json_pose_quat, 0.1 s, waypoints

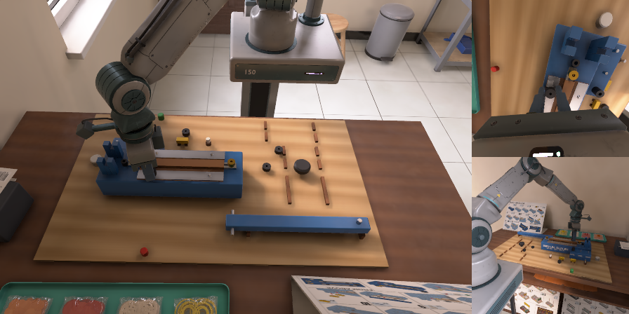R 571 -303 95, 1 -1 -100, -95 -31 -1, 21. Base. Camera 978 -124 646, -63 2 -77, 0 100 3
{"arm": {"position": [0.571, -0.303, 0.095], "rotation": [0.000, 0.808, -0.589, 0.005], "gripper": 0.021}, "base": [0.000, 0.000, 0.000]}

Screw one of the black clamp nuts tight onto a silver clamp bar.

{"arm": {"position": [0.569, -0.300, 0.094], "rotation": [-0.001, 0.691, -0.723, 0.000], "gripper": 0.011}, "base": [0.000, 0.000, 0.001]}
